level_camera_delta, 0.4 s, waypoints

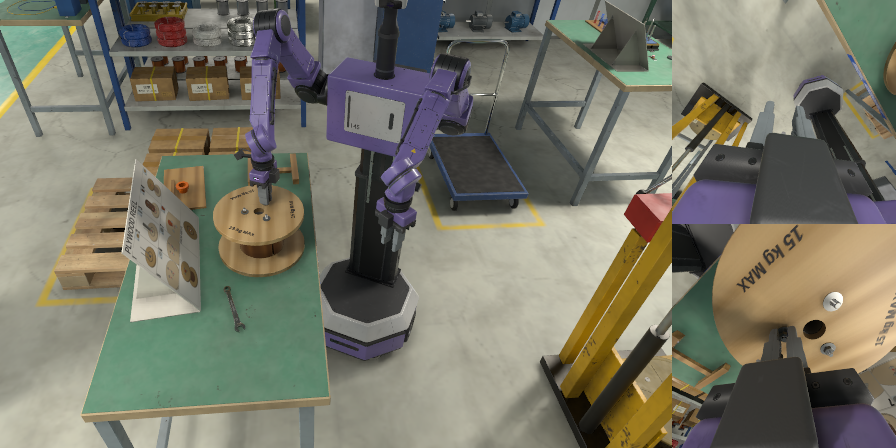R -189 952 1208, 0 100 -1, -32 -1 -95, 12. L 175 867 931, 0 100 0, -66 0 75, 28. Base. Camera 1981, 2 66 75, 100 -3 0

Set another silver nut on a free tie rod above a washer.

R500503501501621499488 L499500500 B500500500
